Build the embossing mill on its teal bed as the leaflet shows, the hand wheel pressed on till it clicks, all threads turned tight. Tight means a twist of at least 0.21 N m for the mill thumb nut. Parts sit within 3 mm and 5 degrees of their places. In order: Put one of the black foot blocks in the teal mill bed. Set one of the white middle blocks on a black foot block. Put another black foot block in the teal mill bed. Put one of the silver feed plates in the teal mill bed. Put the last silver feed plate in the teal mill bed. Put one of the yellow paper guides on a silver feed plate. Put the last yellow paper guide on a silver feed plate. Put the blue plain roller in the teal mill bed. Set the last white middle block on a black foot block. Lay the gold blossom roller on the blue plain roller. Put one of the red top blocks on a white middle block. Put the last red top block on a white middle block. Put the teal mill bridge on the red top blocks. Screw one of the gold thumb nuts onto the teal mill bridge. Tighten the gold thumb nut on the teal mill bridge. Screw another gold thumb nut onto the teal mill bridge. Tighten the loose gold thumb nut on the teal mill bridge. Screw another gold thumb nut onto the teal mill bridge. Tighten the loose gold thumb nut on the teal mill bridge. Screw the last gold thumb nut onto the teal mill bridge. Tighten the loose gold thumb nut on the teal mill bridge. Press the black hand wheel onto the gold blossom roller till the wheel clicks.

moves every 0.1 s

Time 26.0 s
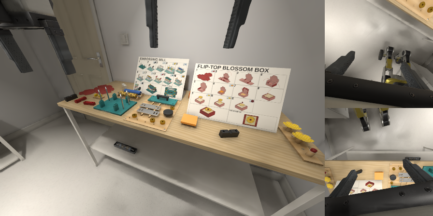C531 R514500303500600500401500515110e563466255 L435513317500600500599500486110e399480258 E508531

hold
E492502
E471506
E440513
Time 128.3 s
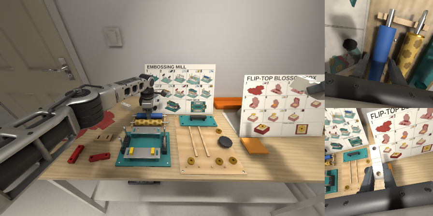C537 R601532314500578563600500500020e632532230 L484604370500600500499500400046e452540306 E500537

hold
L500500500500500500460
L500500500500500500460
L500500500500500500460
L500500500500500500490
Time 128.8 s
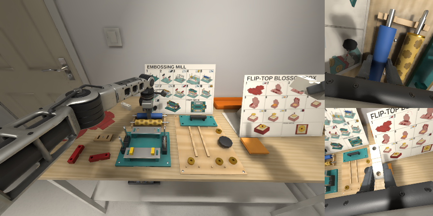C537 R601532314500578563600500500020e632532230 L484605370500600500499500400031e452540306 E500537

L500500500500500500490
L500500500500500500490
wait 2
L500486497
L500473493e481481503
L501465482
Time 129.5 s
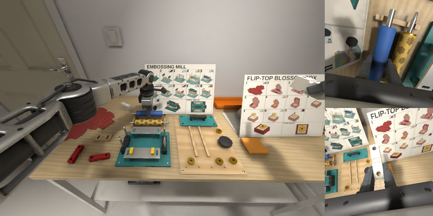C537 R601532314500578563600500500020e632531230 L484597368500600500499500400031e448536307 E500537

L500466471
L499467462
L499468456
L500471452e465482491
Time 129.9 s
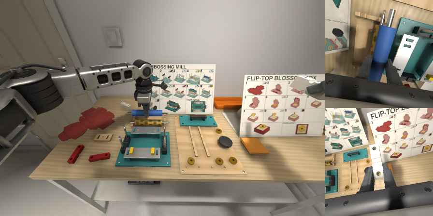C537 R601532314500578563600500500020e632531230 L484584351500600501499501400031e430527305 E500537

L500474450e470482490
L499479448e472486489
L499484448e477490490
L500499455e482496492
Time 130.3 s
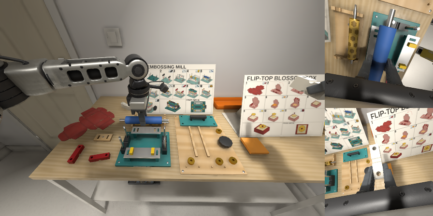C537 R601532314500578563600500500020e632531230 L483576330500600501499501400031e418521301 E500537

L500515465
L500527479
L500530492
L501528499
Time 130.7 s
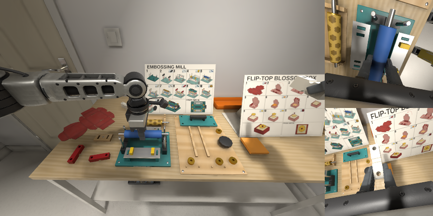C537 R601532314500578563600500500020e632531230 L483588322500600500499500400031e415525299 E500537

L501522500
L500514500
L500507500
hold
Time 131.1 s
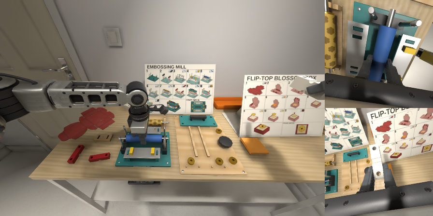C537 R601532314500578563600500500020e632531230 L483594322500600500499500400031e415529300 E500537

L500500500
L500500500
hold
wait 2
L500501500
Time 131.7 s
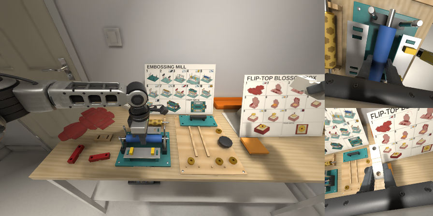C537 R601532314500578563600500500020e632531230 L483594322500600500499500400031e415529300 E500537

L500503500
L500504500
L500504500
L500504500
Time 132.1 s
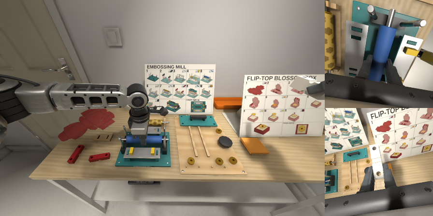C537 R601532314500578563600500500020e632531230 L483596322500600500499500400031e415530300 E500537

L500504500
L500504500
L500504500
hold
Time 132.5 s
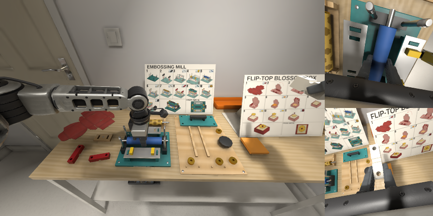C537 R601532314500578563600500500020e632531230 L483598322500600500499500400031e415531300 E500537

hold
hold
L500505499
L500509499
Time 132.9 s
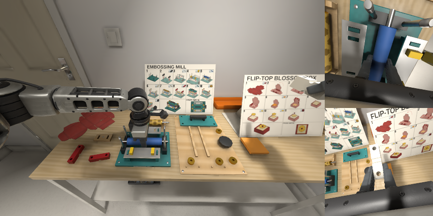C537 R601532314500578563600500500020e632531230 L483600322500600500499500400031e415532300 E500537

L500507500
hold
L500500500
hold
L500501500500500500512
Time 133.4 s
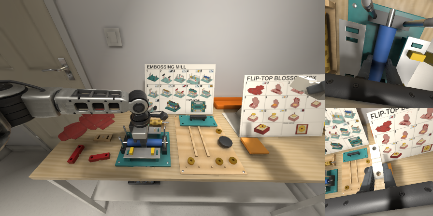C537 R601532314500578563600500500020e632531230 L483601322500600500499500400032e416533300 E500537

hold
hold
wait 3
R487504501 L500486500e499491500
R473509501 L498474499500499500500e496483498
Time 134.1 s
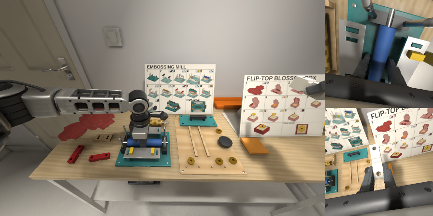C537 R599533314500578563600500500020e632531231 L483599322500600500499500400043e415532300 E500537

R462514501 L491471497500494500500
R457516502 L483475495500489500500
R453517503 L478479494500485500500
R451518502 L476484492500483500500
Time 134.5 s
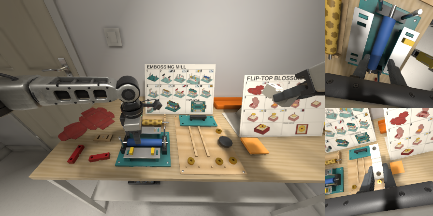C537 R581539315501578563600500499020e632527239 L477588320500600500513500401043e409525297 E500537

R450518502 L475487492500482500500
R449518503 L475488492499482500500
R449519503e482478549 L475488492499482500500
R450520502 L475489493500482500500
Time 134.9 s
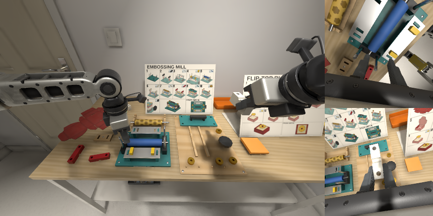C537 R559547316501578563600500500020e626518259 L466582317500600500539500408043e399523290 E500537

R451518502 L475489493500482500500
R450519502 L475489492500482500500
R450520502e455487551 L475489492499483500500
R450520502 L475490493499483500500
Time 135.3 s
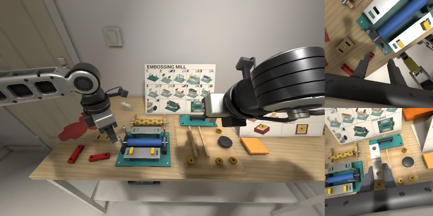C537 R538556317501578563600500499020e609512282 L456577314500600500562500422043e391522281 E500537

R451520502 L475490492500482500500e484494478
R453520502 L475490492500482500500e485497478
R456519502 L476490492500483500500e486498478
R460519502 L475490493499482500500e486502478
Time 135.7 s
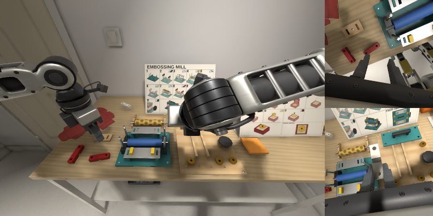C537 R517564318501578563600499499020e587512298 L445573310501600500581500441043e384521271 E500537

R466517501501501501500 L475490493499482501500e488501479
R473516501 L475490492500482501500
R482516501500500500500 L476490492500483500500
R490516500 L475490492500483500500
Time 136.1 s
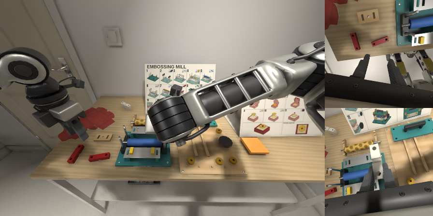C537 R505571319501577563600500498020e573515303 L434568307500600500593500464043e378522261 E500537

R496511500 L475491493500482500500
R499505500 L475491493500482500500
R500502500 L475491493500482500500
L477491493499484500500
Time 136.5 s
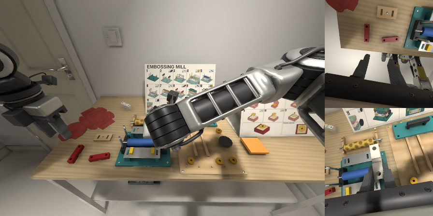C537 R504575319501578563600500499020e571517304 L423564304500600500600500491043e375524252 E500537

L486494495499490500500
R501500500 L495498498
hold
hold
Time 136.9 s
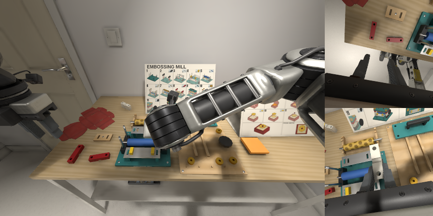C537 R505575319501578563600500499020e572517304 L419563303500600500600500500043e374525249 E500537

hold
R500501500
R500503501
R500505501
R500505500
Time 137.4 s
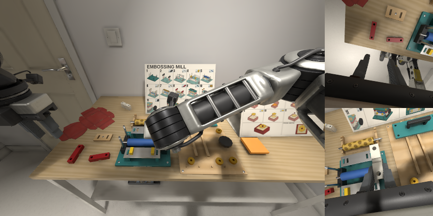C537 R505576319501577563600500499020e571518304 L419563303500600500600500499043e374525249 E500537

R500505500
R500505500
R500505500
R500505500
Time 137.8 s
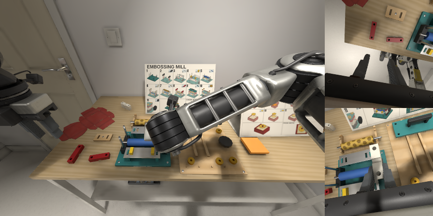C537 R505579319501578563600500499020e571519305 L419563303500600500600500499043e374525249 E500537

R500504500
hold
hold
hold
R500508500
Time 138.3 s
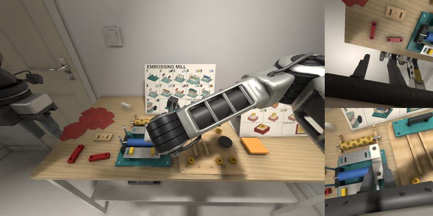C537 R505579319501577563600500499020e571520305 L419563303500600500600500499043e374525249 E500537

R500517500
R500524500
R500525500e496512502
R500524500
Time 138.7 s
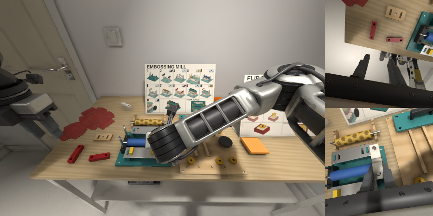C537 R505589319501578563600500499020e570525306 L419563303500600500600500499043e374525249 E500537

R500520500
R500516499
R500512499
R500506500
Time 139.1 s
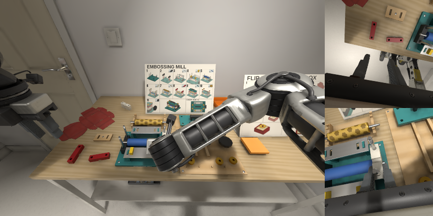C537 R505596319501577563600500499020e568530306 L419563303500600500600500499043e374525249 E500537

hold
hold
R500500500
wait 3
R500500500500500500511
hold
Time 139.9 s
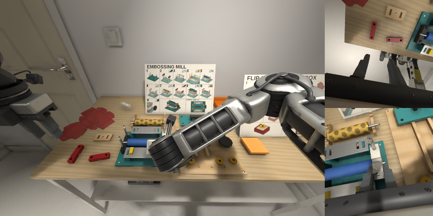C537 R504596319501578563600500499031e568530306 L419563303500600500600500499043e374525249 E500537

hold
hold
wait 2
R500487500
R500474500
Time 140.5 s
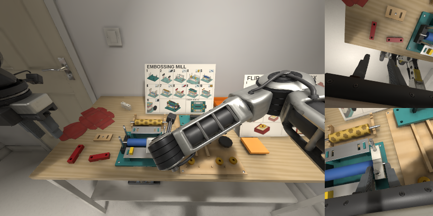C537 R504592319501577563600500499031e569529306 L419563303500600500600500499043e374525249 E500537

R500463500
R501459500500499500500
R509464499498494500500
R517473497495489500500e537480487
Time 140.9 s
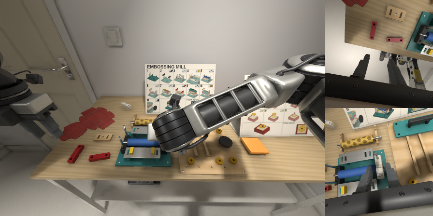C537 R507577318497579561600500505031e575520304 L419563303500600500600500499043e374525249 E500537

R524483495494486500500
R526490494493484499500
R527494494493484498500
R527495494493484498500
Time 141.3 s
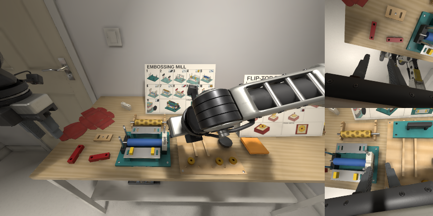C537 R518572316485585551596500528031e595516295 L419563303500600500600500499043e374525249 E500537

R527495494493483498500
R527495494493483497500
R528495494494484496500
R528496494494484496500
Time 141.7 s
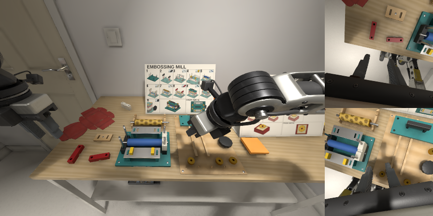C537 R530570313478590538587500550031e612518282 L419563303501600500600499499043e374525249 E500537

R528496494494483496500
R529496494494483496500
R529496494494484495500
R529496494495484494500e513500478
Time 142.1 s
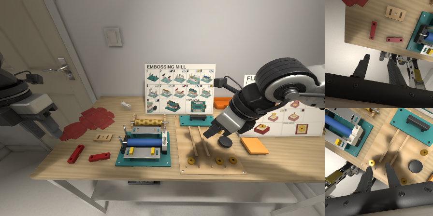C537 R542568310476594524572500570031e621520270 L419563303500600500600500499043e374525249 E500537

R529496494495483494500
R530496494495483494500
R530497494496483494500
R530497494497483494500
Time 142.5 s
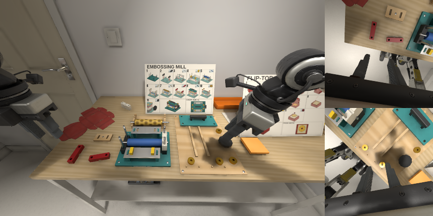C537 R555567307480597513552500585031e625521261 L419563303500600500600500499043e374525249 E500537

R530496494497484493500
R530496495497484493500
R530497495497484493500
R531497495497484492500
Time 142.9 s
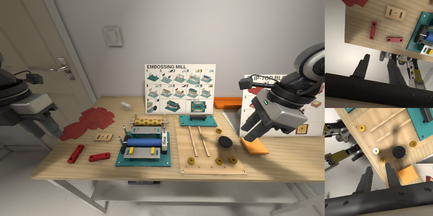C537 R568565305487599504530500595031e628523256 L419563303500600500600500499043e374525249 E500537

R530496495498483492500
R530496495499483493500
R531497495499484493500
R529497496499485493500
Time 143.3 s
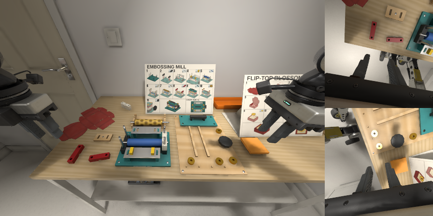C537 R581563303497600500506500600031e629525251 L419563303500600500600500499043e374525249 E500537

R518498498499491495500
R506499500500497498500
R500500500
hold
B500500499
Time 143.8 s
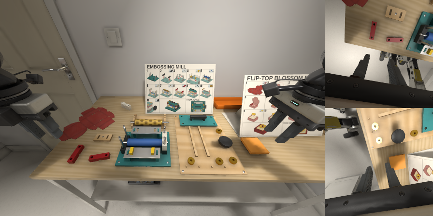C537 R584563303500600500500500600031e630525249 L419563303500600500600500499043e374525249 E500537

B500500492
B500500479
L501500500 B500500464
R501500499 L501500501 B500500450
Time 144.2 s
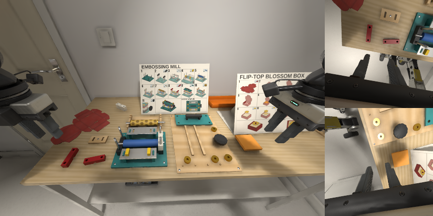C537 R584563303500600500500500600031e630525249 L420563303500600500600500499043e374525249 E500537

L501500501 B500500439
B500500432
R501500500 B500500428
B500500428
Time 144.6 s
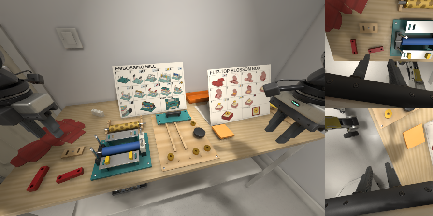C537 R585563302500600500500500600031e630525249 L420563303500600500600500499043e374525249 E500537

B500500431
B500500438
B500500448
R499500500 B500500460
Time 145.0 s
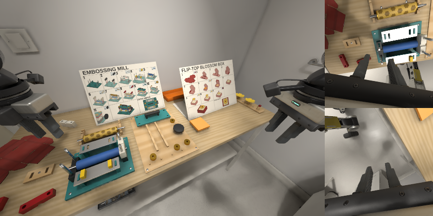C537 R585563302500600500501500600031e630525249 L420563303500600499600500499043e374525250 E500537

B500500474
hold
R499500501 L499500499
hold
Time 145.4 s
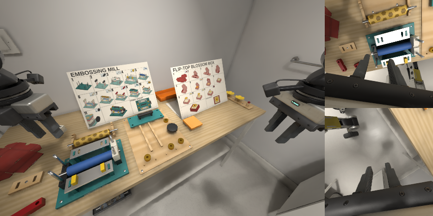C537 R584563302500600500500500600031e630525249 L420563303500600500600500499043e374525249 E500537

hold
hold
L490505508500493500495
L481510516500485500500
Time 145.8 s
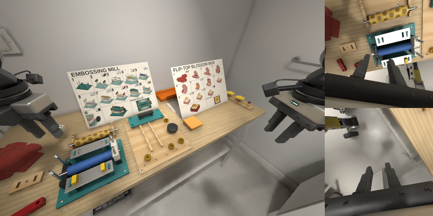C537 R584563303500600500501500600031e630525249 L418564304500600500600500503041e374525249 E500537

L476513520500481500500
L476513520500481500500
L476513520500481500500
L476514520500481501500
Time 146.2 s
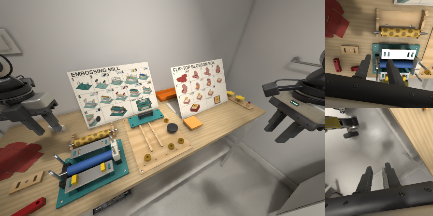C537 R584563303500600500500500600031e630525249 L408569313501600499595499531038e374526250 E500537

L476514521500481501500
L476513521501481500500
L476513520501481500500
L476513520500481501500
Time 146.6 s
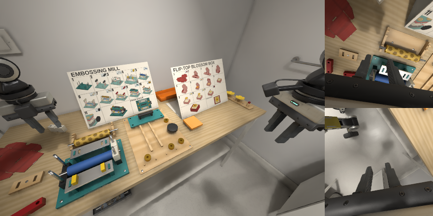C537 R584563303500600500501500600031e630525249 L397575322501600500582500557038e375527253 E500537

L476513520500482501500
L476514520501482500500
L476514520501481500500
L476514520500481500500e506499515
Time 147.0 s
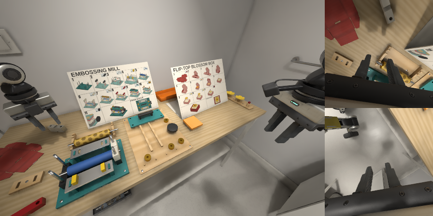C537 R584563303500600500501500600031e630525249 L387581330501600500563500577038e377528259 E500537

L476514520500481501500e507499517
L476513521501481501500e509499520
L476514521501481500500e510502522
L476514521501481500500
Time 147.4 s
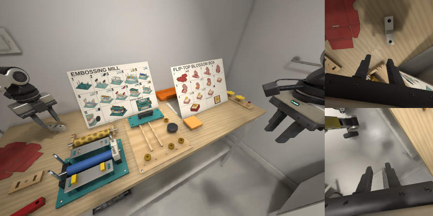C537 R584563302500600500501500600031e630525249 L377587339500600500539500592038e381527267 E500537

L477515520500482500500
L478516518500483501500
L481515516500485501500
L485513512500489501500
